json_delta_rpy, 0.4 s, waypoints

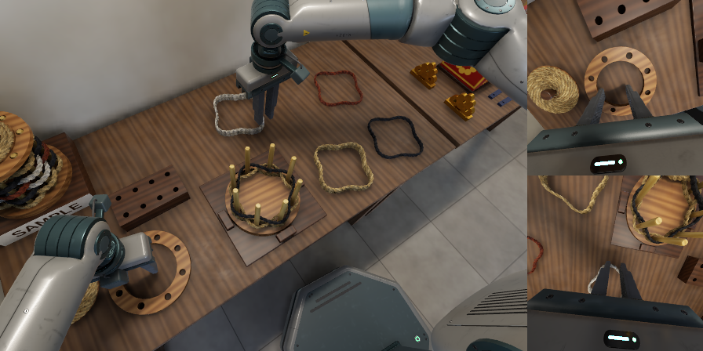R 671 125 123, -1 0 -100, -16 99 0, 22. L 458 531 45, 0 1 -100, -12 -99 -1, 50. Base. Camera 267 362 701, 39 -24 -89, -45 -89 5

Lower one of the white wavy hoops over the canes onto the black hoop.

{"right": {"position": {"x": 64.5, "y": -40.3, "z": -65.4}, "rotation": {"roll": 0.0, "pitch": -0.5, "yaw": -25.1}}, "left": {"position": {"x": 0.0, "y": 0.3, "z": -0.2}}}
